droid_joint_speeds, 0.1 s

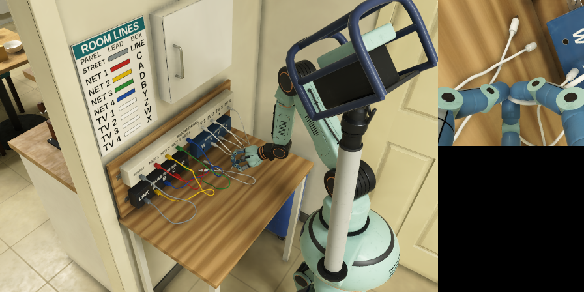R joints 24 41 132 -40 -52 67, 492 -98 80, 77 19 -61, 48 -80 36, 3, tips 0 -10 144, 9 3 142, -8 4 143. Torso joints 300. Base. Camera -186 913 1200, 46 -61 -64, -80 -60 -1

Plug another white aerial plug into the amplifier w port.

[0.53, -0.16, 0.27, -1.05, -0.10, -0.08, 0.86, 0.000, -0.010, 0.001, 0.008, 0.013, 0.007, -0.010, 0.004, 0.003, 0.000, 0.000, 0.000, 0.00]
